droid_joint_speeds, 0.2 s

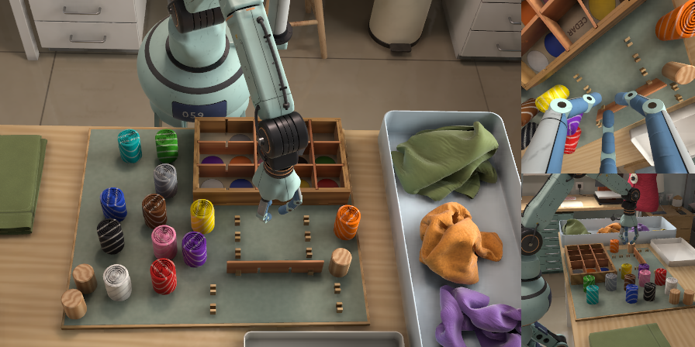R joints -17 23 91 -4 57 -5, 483 149 970, -1 -1 -100, 91 41 -1, 24, tips 0 -20 147, 17 10 147, -17 10 146. Torso joints 241. Base. Camera 1279 6 2206, -58 8 -81, 7 100 5

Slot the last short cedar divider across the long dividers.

[0.05, 0.36, -0.58, 0.01, 0.21, 0.61, 0.83, 0.000, 0.000, 0.000, 0.000, 0.000, 0.000, 0.000, 0.000, 0.000, 0.000, 0.000, 0.000, 0.00]
